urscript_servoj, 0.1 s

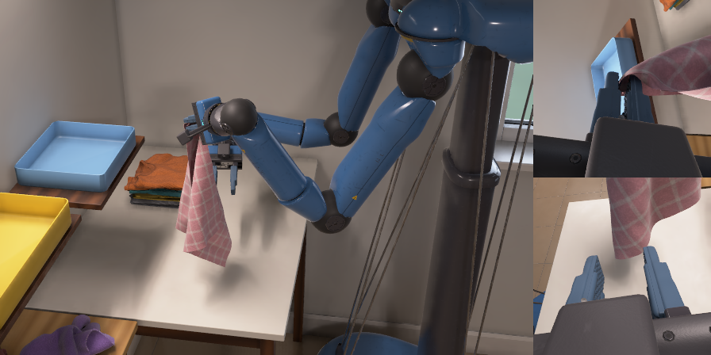R joints 6 10 89 62 -98 -83, 507 -65 192, 3 88 -48, 100 -4 0, 41. L joints 7 24 124 56 -100 -120, 567 95 465, 48 -76 -44, -23 37 -90, 9. Torso joints 747. Base. Camera 450 1624 1232, -3 -86 -51, -100 3 0
servoj([0.1090, 0.1810, 1.5596, 1.0899, -1.7117, -1.4500]) # right
rq_move(145) # right
servoj([0.1268, 0.4204, 2.1580, 0.9717, -1.7412, -2.0871]) # left
rq_move(231) # left
set_torso([0.747])
set_base([0.000, 0.000, 0.0000])

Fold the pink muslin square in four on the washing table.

servoj([0.1265, 0.4214, 2.1551, 0.9728, -1.7414, -2.0891]) # left
rq_move(241) # left
set_base([0.000, 0.000, 0.0003])
